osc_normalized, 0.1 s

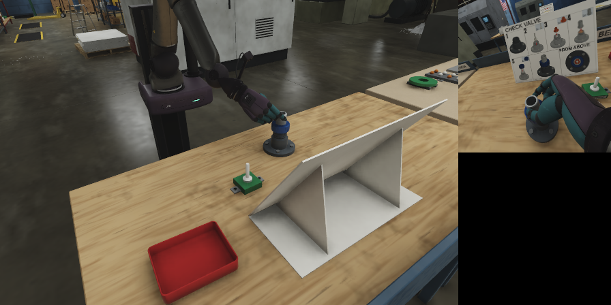R 544 245 988, 11 77 -62, 99 -14 0, 16, tips 15 26 124, 15 68 125, 6 45 63, -10 43 55, -22 42 51. Base. Camera 1182 -214 1374, -76 33 -56, 42 91 -4

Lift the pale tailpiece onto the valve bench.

[0.016, 0.017, 0.074, 0.000, 0.000, 0.000, 0.99, 0.000, 0.000, 0.000, 0.000, 0.000, 0.000, 0.000, 0.000, 0.000, 0.000, 0.000, 0.000, 0.000, 0.000, 0.000, 0.000, 0.000, 0.000]
